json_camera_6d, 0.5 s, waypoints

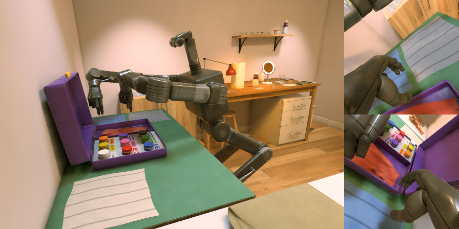R -414 -22 1181, 5 96 29, 30 26 -92, 62, tips 15 8 124, 24 85 125, 6 85 125, -10 40 66, -22 39 60. L -248 -38 1207, 5 95 31, 31 28 -91, 55, tips 15 -14 124, 24 -85 126, 6 -84 125, -10 -40 65, -21 -39 59. Base. Camera 440, -4 -95 -31
{"right": {"position": [-0.414, -0.022, 1.181], "rotation": [0.951, -0.132, 0.278, 0.304, 0.264, -0.915], "gripper": 0.062, "thumb": [0.015, 0.008, 0.124], "index": [0.024, 0.085, 0.125], "middle": [0.006, 0.085, 0.125], "ring": [-0.010, 0.040, 0.066], "little": [-0.022, 0.039, 0.060]}, "left": {"position": [-0.248, -0.038, 1.207], "rotation": [0.951, -0.137, 0.277, 0.306, 0.285, -0.909], "gripper": 0.055, "thumb": [0.015, -0.014, 0.124], "index": [0.024, -0.085, 0.126], "middle": [0.006, -0.084, 0.125], "ring": [-0.010, -0.040, 0.065], "little": [-0.021, -0.039, 0.059]}, "base": [0.000, 0.000, 0.000]}

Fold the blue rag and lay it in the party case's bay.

{"right": {"position": [-0.473, -0.008, 1.252], "rotation": [0.951, -0.134, 0.278, 0.305, 0.267, -0.914], "gripper": 0.062, "thumb": [0.015, 0.008, 0.124], "index": [0.024, 0.085, 0.125], "middle": [0.006, 0.085, 0.125], "ring": [-0.010, 0.040, 0.066], "little": [-0.021, 0.039, 0.060]}, "left": {"position": [-0.294, -0.032, 1.299], "rotation": [0.951, -0.135, 0.278, 0.306, 0.291, -0.906], "gripper": 0.062, "thumb": [0.015, -0.008, 0.125], "index": [0.024, -0.085, 0.126], "middle": [0.006, -0.086, 0.126], "ring": [-0.010, -0.040, 0.066], "little": [-0.021, -0.039, 0.060]}, "base": [0.000, 0.000, 0.000]}
